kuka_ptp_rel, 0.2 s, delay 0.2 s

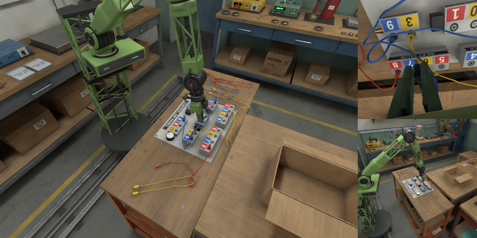R joints -10 49 117 -17 2 1, 812 124 147, 22 3 -97, -41 91 -7, 13. Torso joints 816. Base. Camera 1244 -409 883, -51 45 -73, 66 75 0

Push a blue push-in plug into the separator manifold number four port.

PTP_REL {A1 -2.94, A2 1.77, A3 0.03, A4 2.86, A5 -8.45, A6 0.14}
GRIP(0.0)
